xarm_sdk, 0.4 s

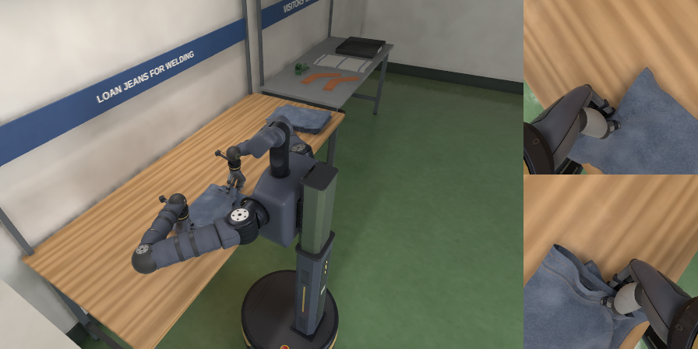R 422 -129 47, 0 64 -77, 0 -77 -64, 8, tips 17 28 125, 21 52 126, 2 51 127, -13 49 122, -27 49 110. L 422 167 47, 0 -64 -77, 0 -77 64, 4, tips 17 -31 125, 21 -50 126, 2 -49 126, -13 -48 122, -28 -49 109. Base. Camera -436 824 1184, 44 -64 -63, -84 -54 -4
right.set_servo_cartesian([422.0, -129.1, 46.9, -140.1, 0.0, 0.0])
right.set_gripper_position(73)
right.move_thumb(16.5, 28.0, 125.3)
right.move_index(21.3, 51.9, 126.1)
right.move_middle(1.5, 50.7, 127.2)
right.move_ring(-13.3, 48.7, 121.9)
right.move_little(-27.2, 49.2, 109.6)
left.set_servo_cartesian([421.8, 167.1, 47.5, 140.0, 0.0, -0.2])
left.set_gripper_position(32)
left.move_thumb(16.6, -30.8, 125.4)
left.move_index(21.0, -50.3, 125.6)
left.move_middle(1.7, -48.7, 126.4)
left.move_ring(-12.9, -47.5, 121.6)
left.move_little(-28.0, -49.2, 109.5)
base.move(0.0, 0.0, 0.0)

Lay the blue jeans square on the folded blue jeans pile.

right.set_servo_cartesian([422.3, -127.1, 66.5, -140.0, 0.0, -0.1])
right.set_gripper_position(0)
right.move_thumb(19.7, 70.0, 105.9)
right.move_index(18.4, 27.3, 114.2)
right.move_middle(5.4, 37.1, 118.9)
right.move_ring(-12.9, 47.3, 121.2)
right.move_little(-27.1, 49.2, 109.6)
left.set_servo_cartesian([421.8, 165.7, 66.3, 140.0, 0.1, -0.2])
left.set_gripper_position(0)
left.move_thumb(19.7, -72.7, 105.8)
left.move_index(18.5, -27.7, 114.8)
left.move_middle(5.5, -37.6, 119.8)
left.move_ring(-12.8, -47.9, 121.2)
left.move_little(-27.1, -49.8, 109.3)
